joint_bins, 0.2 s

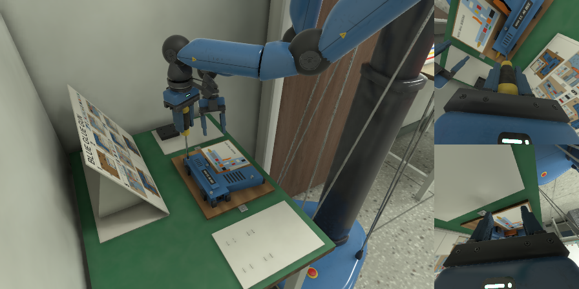R joints 28 -6 82 28 -87 -112, 366 -247 827, 9 49 -87, -98 18 0, 60. L joints -40 34 58 0 -91 -21, 502 -136 962, 0 0 -100, 88 48 0, 30. Torso joints 832. Base. Camera 661 542 1432, -28 -73 -62, -93 37 -1

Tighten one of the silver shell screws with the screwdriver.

128 128 128 128 128 128 163 128 128 127 128 128 94 0 128 128 128 128
